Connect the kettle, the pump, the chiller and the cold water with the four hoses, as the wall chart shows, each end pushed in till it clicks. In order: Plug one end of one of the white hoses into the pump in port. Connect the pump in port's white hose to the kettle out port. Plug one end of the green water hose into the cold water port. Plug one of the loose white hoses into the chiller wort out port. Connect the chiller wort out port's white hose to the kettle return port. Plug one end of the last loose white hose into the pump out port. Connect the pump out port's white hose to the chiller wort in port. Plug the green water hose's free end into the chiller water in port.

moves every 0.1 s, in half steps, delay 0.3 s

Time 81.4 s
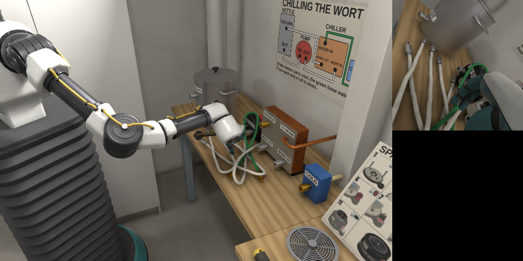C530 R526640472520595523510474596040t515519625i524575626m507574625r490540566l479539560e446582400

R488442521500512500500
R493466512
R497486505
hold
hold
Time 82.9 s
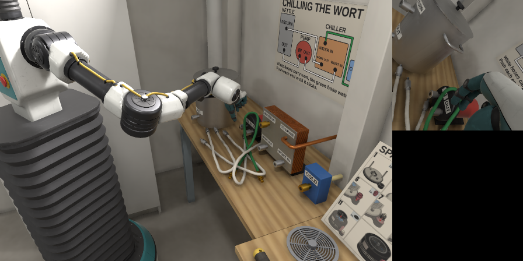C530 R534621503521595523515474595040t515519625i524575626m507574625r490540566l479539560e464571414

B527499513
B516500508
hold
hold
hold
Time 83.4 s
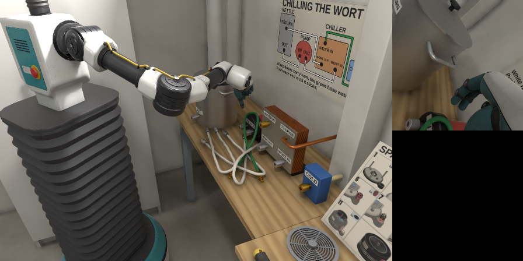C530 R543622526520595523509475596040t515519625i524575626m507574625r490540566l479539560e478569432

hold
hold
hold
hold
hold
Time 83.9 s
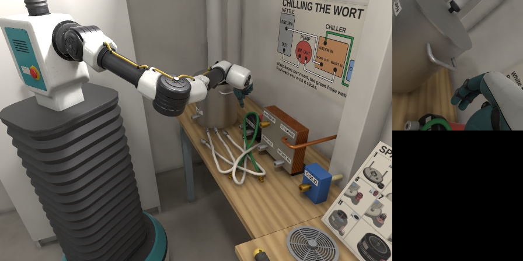C530 R542621525520595524509474596040t515519625i524575626m507574625r490540566l479539560e478570433

hold
R492512501499508504500t500506500i500494500m500495500
R485530504497516510500
R479546505495522516500m500495500
R478552506497526518500t501508498i500496499m500496499r500500499l500500499
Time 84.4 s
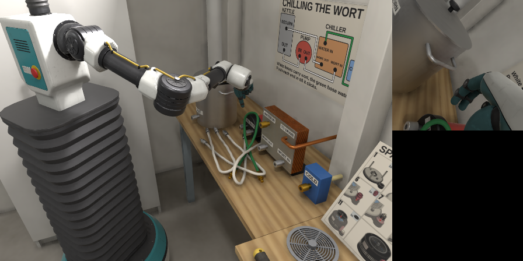C530 R541623526518596523513475596035t515522625i524571626m507572625r490540566l479539560e478571433

R475556507497530518500t500500499i500499500m500499500r499500500l500501500
R474554508497532518500t500499500
R473550510497532518500
R473546510498532516500
R475542511499532514500l500499500
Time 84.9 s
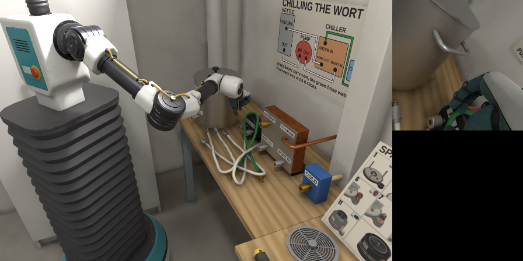C530 R536636527508598517538481591027t515526624i524568626m507568625r490540566l479539560e470587437

R473538513502532514500
R472532514503534512500
R471528516502534511500
R471526516503534510500
R473522517504534508500
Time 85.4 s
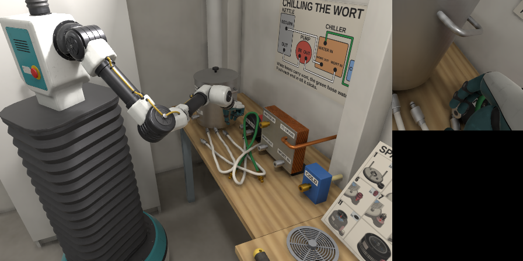C530 R528649530499599517568488573028t515525624i524568626m507568625r490540566l478539560e460601443

R473520517504534508500
R471516519506534509500
R470516518507534508500
R470514518506534505500
R473512517506532505500
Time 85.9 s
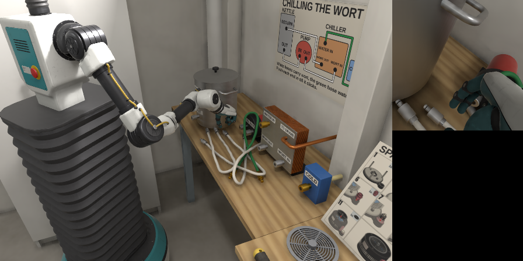C530 R522655534496598521586492550028t515525624i524568626m507568625r490540566l478539560e448612451

R475510517506528505500
R479508512505524504500
R483506510503518502500
R491502506502510501500
hold
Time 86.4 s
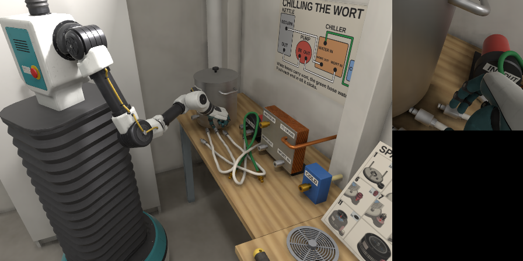C530 R515658538499596528597494524028t515525624i524568626m507568625r490540566l478539560e437618459

hold
hold
hold
R497512520500498500500
R498530540498496499500
R497538545
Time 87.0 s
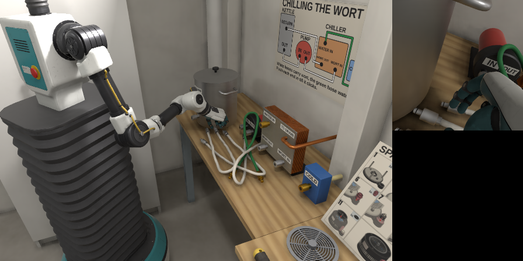C530 R514659539499596529598495520028t515525624i524568626m507568625r490540566l478539560e436619461

R498536533500498500500
R497532520
R497528510
R496516505
hold
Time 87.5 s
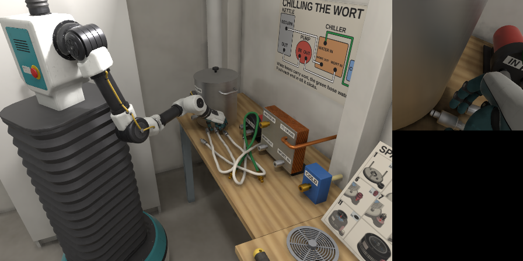C530 R514668548498596528597495522028t515525624i524568626m507568625r490540566l478539560e433620472

hold
Rt500504500i500494500m500495500
R500498500
Rt500504500i500494500m500495500
Rt500504500i500494499m500495500
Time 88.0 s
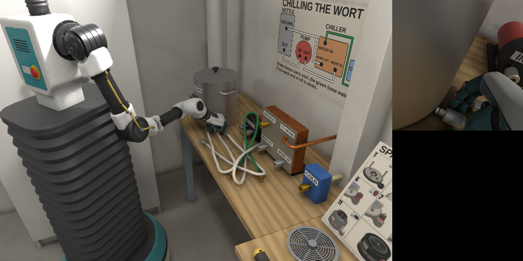C530 R514670548499596529597495522026t515526624i524567626m507567625r490540566l478539560e433620473

R497498500i500494499m500495500
Rt500499500i500499500m500495500
Rt500505499i499498499m499498499
Rt501516495i498493497m499495497r501500498l501501498
Rt502526491i498488496m499491495r501500497
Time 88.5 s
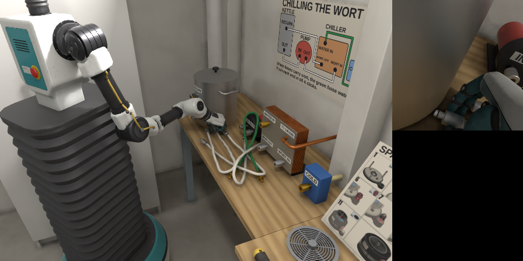C530 R514670548499596529597495522017t515528625i524560626m507560626r490540566l478539560e433620473

Rt503527490i498487495m499489495l501500497
Rr500500497l501500497
R494496498i497486495r500500497
R475490489l500500498
R457480481r500500497l500500498
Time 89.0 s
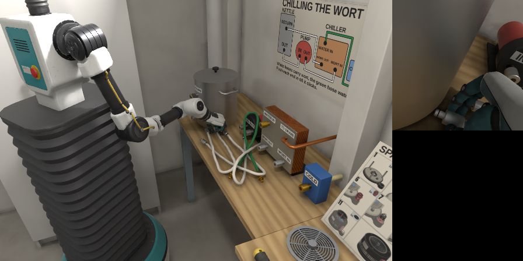C530 R514670548499596529597495522014t515531624i524560625m506560625r491540563l479539556e433620473

R453474476500508503500
R462472474501516508500r499500497l500501498
R481478481502524511500
R501484488502526514500
R510486490502528514500r500501499l500501498
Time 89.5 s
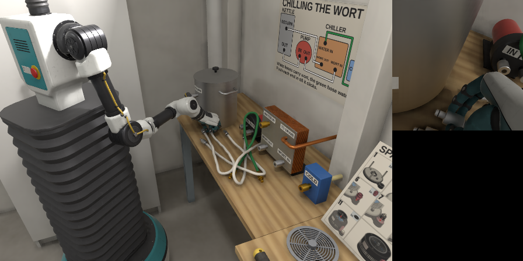C530 R506666543498596529599497516014t515531624i523560625m505560625r490540559l479540553e427621466

R513486489504528515500
R511486488505530514500
R511486488503530512500r500501499
R509486487503528512500
R509486487505528511500
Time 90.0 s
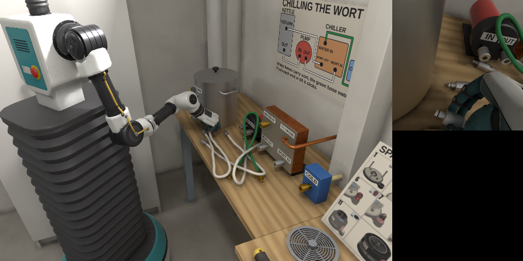C530 R507663540494594534599510491014t514531624i523560625m505560625r490541557l478541551e430621467

R509488487503530510500r500502499l500501500
R509490487503530510500
R511492485503530510500
R511492485505530511500
R509490484505530511500
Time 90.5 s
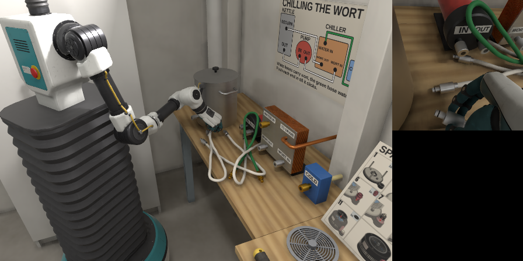C530 R510660537494592539591521465014t514531624i523560625m505560625r490543556l478542551e433620469

R510490483503530510500
R512492484503530510500
R512492487506530509500
R514492488506530509500
R515492486503530510500
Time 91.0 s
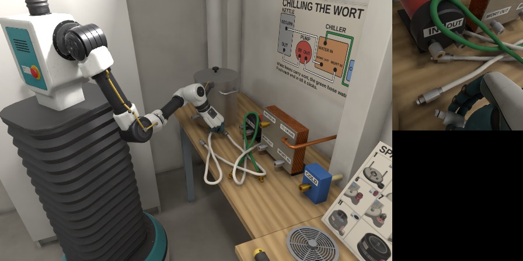C530 R514659532497590544576530443014t514531624i523560625m505560625r490543556l478542551e438618469

R518492489502530511500
R521492491503530512500
R525494493503530512500
R528494496503528512500
R532496496502528514500
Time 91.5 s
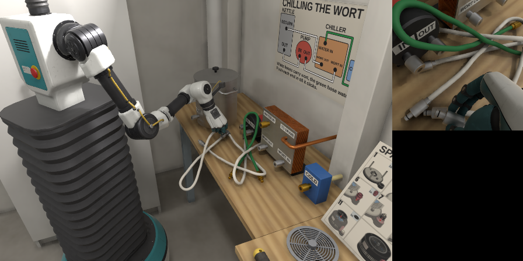C530 R519658529501588548554539426014t514531624i523560625m505560625r490543556l478542551e445616471

R536498499502526511500
R539504504501518508500
R538508508502510504500
R524504508
R508498503500502500500
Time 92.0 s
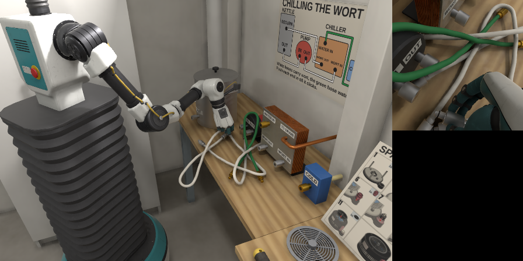C530 R528658529503587549532546417014t514531624i523559625m505561625r490543556l478542551e454611477

hold
R496496499
hold
hold
R506494502
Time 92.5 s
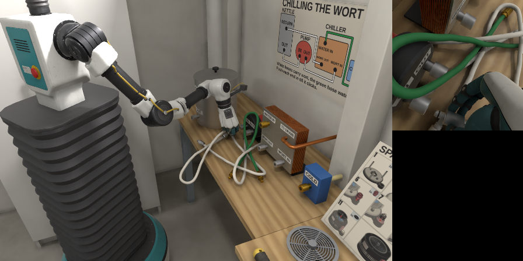C530 R532659530504587550530547417014t514531624i523559625m505561625r490543556l478542551e456609480

R513492502
R512492501
R507494500
R506496502
R508494503
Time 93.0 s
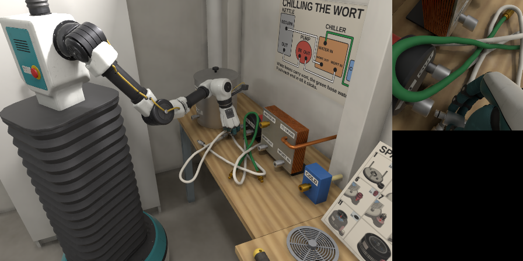C530 R534659530503587550530546417014t514531624i523559625m505561625r490543556l478542551e457608481

R506494505
R506496502
R503496502
hold
hold
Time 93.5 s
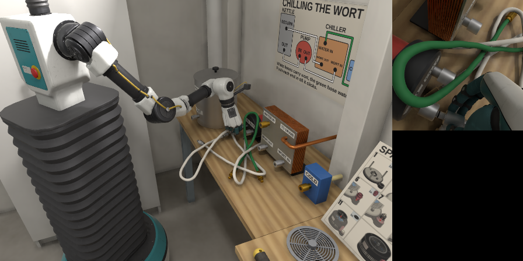C530 R536659531503587550530546417014t513531624i523559625m505561625r490543556l478542551e459607483

R500496503501506496500t504528488i498484493m500486493
R501496506503512492500t505531487i498482493m500485493
R504498508503514492500t506532486
R506496509502512494500m499484492
hold
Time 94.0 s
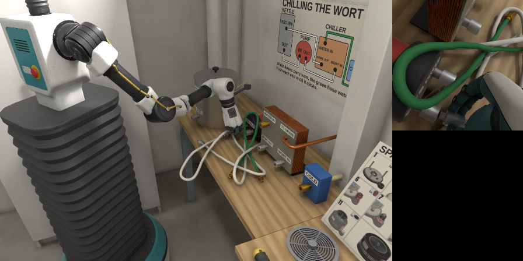C530 R536659531507586550527546416013t513532624i523559625m506561625r490543556l478542551e458607483

R504494505502502497500
hold
hold
R499494504t505525491i497487495m500488495
R496494502t502509498i499495499m500496499
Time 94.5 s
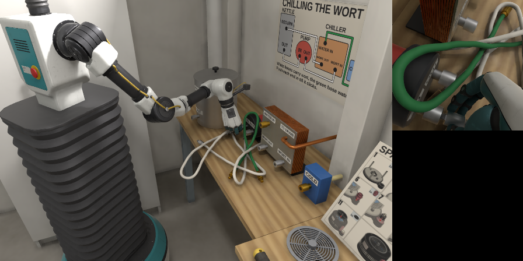C530 R537659532512586550524547415013t513532624i524559625m505561625r490543556l478542551e457608484

R486498499501506496500t500499500i500501500m500501500
R475500497502510494500t499497500i501503500m500503500
R460504493503514492500t499495499i500504499m500505499
R457504491503516490500t500493500i500508499m500507499r500498504l500498503
R466502492502512491500t501496500i499508499m500504500l500499503
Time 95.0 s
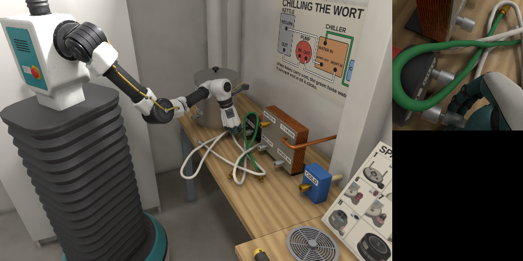C530 R535660532516585550522547414018t513530624i524562626m506563626r490543556l478542551e455609483

R479500495501508496500t502499501i499504500r500498507l501498505
R491500498r500500504l501499502
Ri500499500r500500502l500500502
Ri500499500r500500502l501499503
Rt501506500i500496500m501495500r500499504l501499504
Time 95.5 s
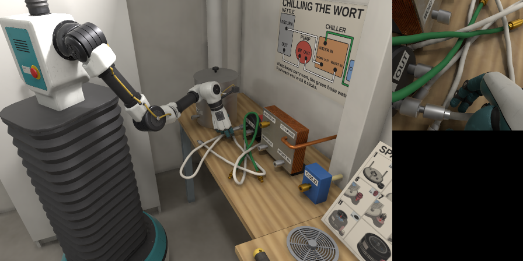C530 R529661530526583549516547413029t514525624i523569625m506569625r490541562l478540555e449614479

hold
Rt500505500i500496500m500495500
Rt500505500i500496500m500495500
Rt500505500i500496500m500495500
Rt500505500i500496500m500495500
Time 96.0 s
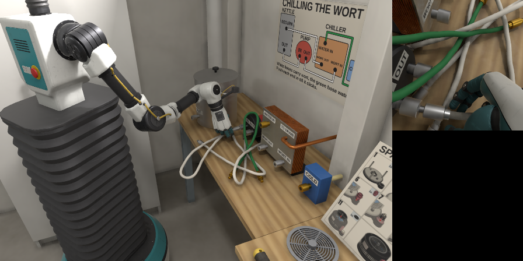C530 R529661530526583549516547413019t515530625i523565625m507564625r490540566l479539559e449614479

Rt500505500i500496500m500494500
Rt500505500i500496500m500494500
Rt500505500i500495500m500493499
Ri500495500m500497498
R500496500t500502499i500494500
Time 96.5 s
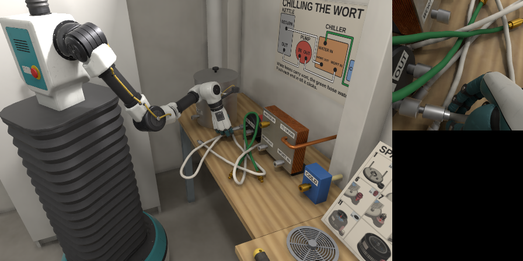C530 R529661530526583549516547413009t515536625i523559625m507559627r490540566l479539559e449614479

R508492503t500505498i500496499m499495498
R514490508t501519494i498492497m499489496r500500498l500500499
R519488511t503533487i497486494m498483492r500500497l500500498
R523490509t505541479i496481491m498479488l500500497
R525492511r500500497
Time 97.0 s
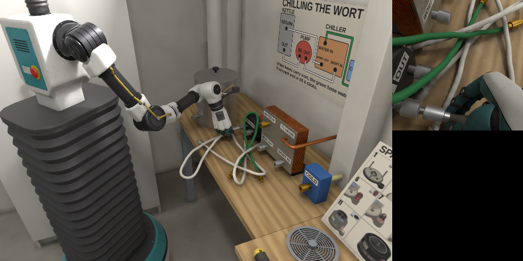C530 R530660530525583549516547413007t515536625i524557626m507558627r490540566l479539559e450613480

R526492512r500500497l501501497
R523492512t505537480m498481489r500500497
R516492509r500500497l501501498
R510492507r500500497l500500498
R505494504l500500498
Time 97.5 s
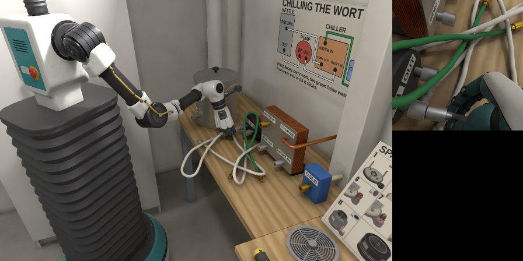C530 R532660531524584549515547413003t515539624i524558626m507557626r491540561l479540555e452612482

R496496502r499501498l500500498
R488496499
R488496499r500501498l500501499
R491498498r500501499
Rr500501499l500501499
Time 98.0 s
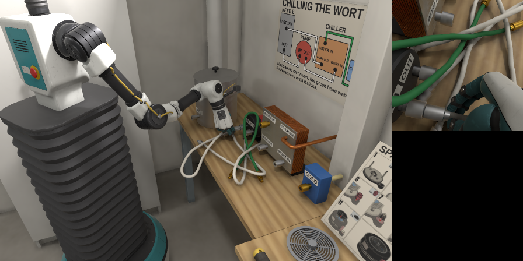C530 R530660530526583549516547413003t516539624i525558626m509557626r490541558l479540552e450613480

Rr500501499
Rr500501499l500501499
Rr499502499
Rt504536481m496480490r499501500
R497498500t502525488i496488494m497488493r500500502l500499501
R499500502t500502497i498502498m498502497r500498506l501499503
Rt500485500i499511499m499513499l501498507
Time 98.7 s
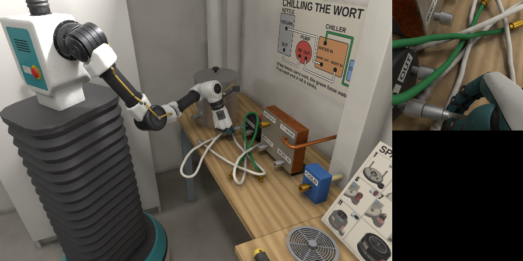C530 R530660531526583549516547413003t515539624i525558626m507557626r490543556l478542550e450613479

R497496498t500482500i500512500m499514500r500498507l500498505
R494478488t500482501i500511501m499512501r500499505l500499503
R489462482500498500500t500493500i500504500m500504500r500499503l500500502
R483452483500490500500r500500502
R483450490500484500500t500501500m500499500l500500502
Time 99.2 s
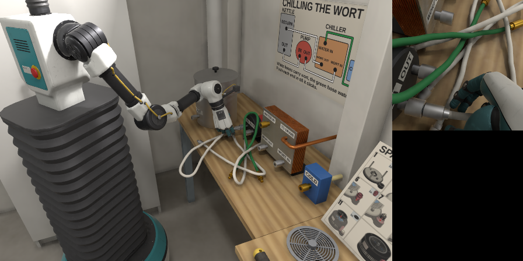C530 R530659530526583549516547413033t515523624i523571625m506572625r490540564l478539557e450613479

R485456497500480500500m500499500
R488462503500478500500l501500501
R491470506500480500500
R491476506500486500500
R495484504500492500500
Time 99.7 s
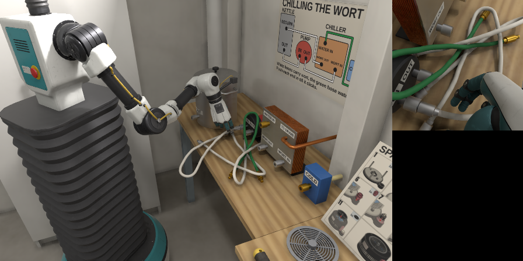C530 R526648528518583553528547416035t515522624i523572625m506572625r490540566l478539559e451613471

hold
hold
hold
R496498502494492498500t500504500i500496500m500496500
R493498502488482496500
R492498504484474495500t500500501i500501500m501500500
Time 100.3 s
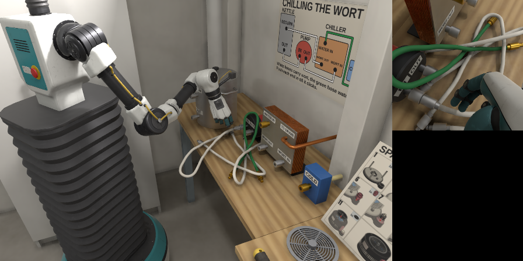C530 R525645529515583554534547418035t515522624i523572625m506572625r490540566l479539559e452612470

R492498504481470496500t500508499i500497500m500497499r500500498l500500499
R491500506480470493500t499500500i500501500m500500501r500500499l500499500
R489502505479468492500t501509498i500495499m500495499r500500499l500500499
R489502505480468490500t500498500i500499500m500500501r500500501l500500501
R489500505481468489500
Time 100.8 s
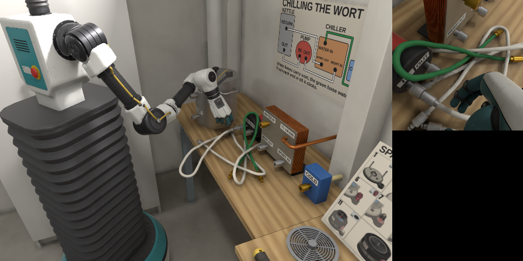C530 R524645529507589545551535422025t515528624i523568625m506568625r490540566l479539559e449614474

R488500503481468489500
R489500505482468487500m500501500
R489500505484468488500
R489502505484466488500
R491502506487464491500
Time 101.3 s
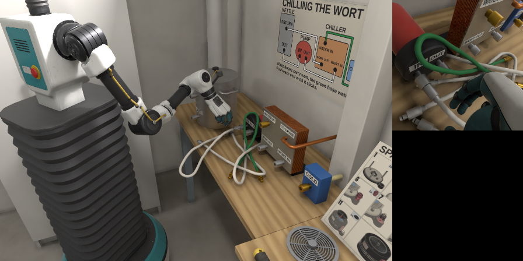C530 R521647530505595530575516436025t515527624i523567625m506567626r490540566l479539560e443616476

R492500504489464492500
R495500504490464493500
R496500505492464494500
R496502505492462497500
R496502505493462500500
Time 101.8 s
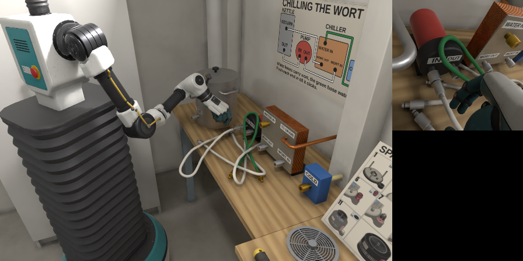C530 R519648530506598519592502462026t515527624i523567625m506568626r490540566l479539560e439618473

R496500505494462501500
R496500505493462500500
R496500505494462498500
R498500506494462498500
R496500505494462498500
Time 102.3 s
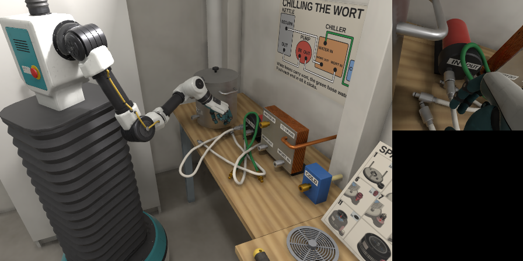C530 R519649531501599513600499500026t515527624i523567625m506568626r490540566l479539560e440618467

R498500506494462498500
R496500505494462498500
R496500505495462496500
R496500505495462496500
R496500505495464496500
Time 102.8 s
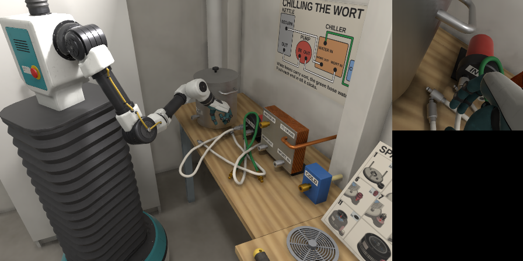C530 R519650533499600507595498531026t515527624i523567625m506568626r490540566l479539560e443616461

R498498503497478498500
R499498502498492499500
hold
hold
R498498503498484499500
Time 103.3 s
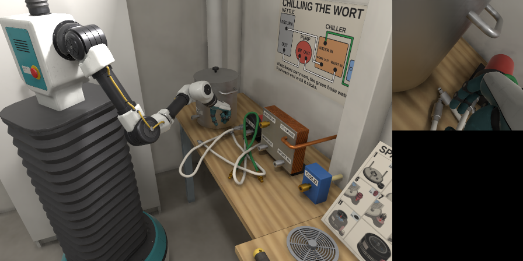C530 R518651533501600503583498556026t515527624i523567625m506568626r490540566l479539560e446614457

R496500505496468495500
R496500505496462495500
R496500505496462495500
R496500505496462495500
R495502504495462494500
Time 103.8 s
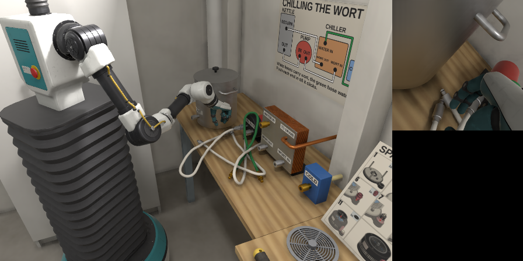C530 R518651534502600502573497568026t515527624i523567625m506568626r490540566l479539560e448612455

R495500504498462493500
R496500505498462493500
R498500503498462493500
R496500505499462494500
R496500505499462494500
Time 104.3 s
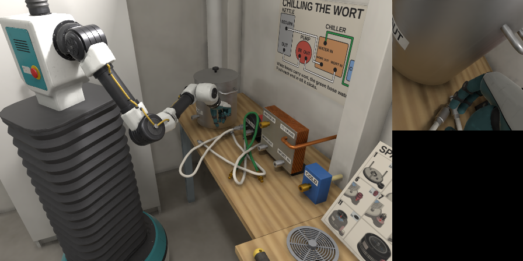C530 R518652535508600500546497589026t515527624i523567625m506568626r490540566l479539560e452609452

R496500505499462494500
R499500504498462493500
R499502504498462493500
R500502507496462492500
R502502507493462492500
